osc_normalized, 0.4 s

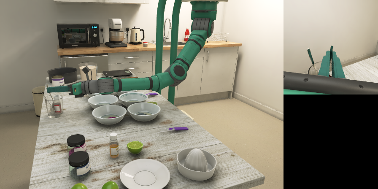R 211 -928 122, -43 -90 -11, -88 44 -16, 7. Camera 1318 -860 468, -88 32 -34, 34 94 1

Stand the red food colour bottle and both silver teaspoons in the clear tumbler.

[-0.003, 0.000, -0.008, 0.000, 0.000, 0.000, 1.00]
